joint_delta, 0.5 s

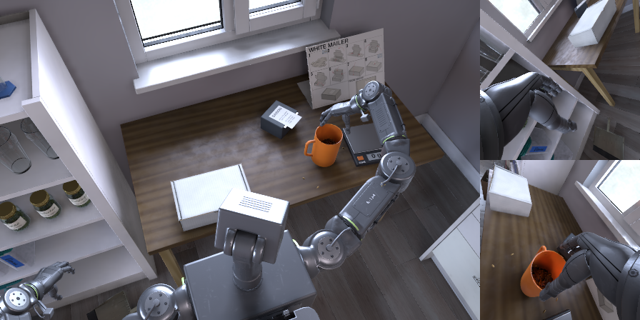R joints 105 70 -104 55 130 -81 -60, 520 -498 206, -11 10 -99, 70 71 0, 81, tips 13 -11 103, 18 88 105, 3 89 105, -11 90 102, -24 88 86. L joints 91 125 -91 115 120 -60 -50, 293 485 166, 7 -5 -100, -84 53 -8, 62, tips 13 -2 105, 18 -76 105, 3 -76 105, -10 -77 102, -23 -78 91. Torso joints 638. Base. Camera -204 77 1261, 55 -16 -82, -33 -94 -3

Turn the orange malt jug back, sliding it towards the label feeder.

R499499500497501500499500t500500500i500500500m500500500r500499499l500500500 L500499500500500500501499t500500500i500499499m500500500l500500500 B516497507
